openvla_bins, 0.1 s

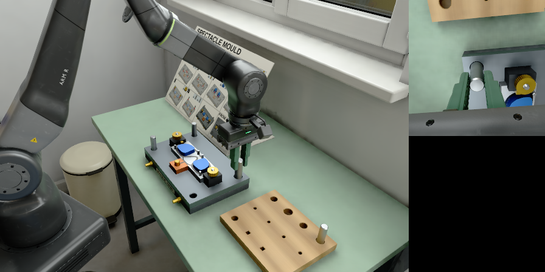R 89 68 863, -1 83 56, -85 29 -44, 19. Camera 611, 0 -83 -56

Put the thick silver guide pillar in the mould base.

128 131 130 128 128 129 0
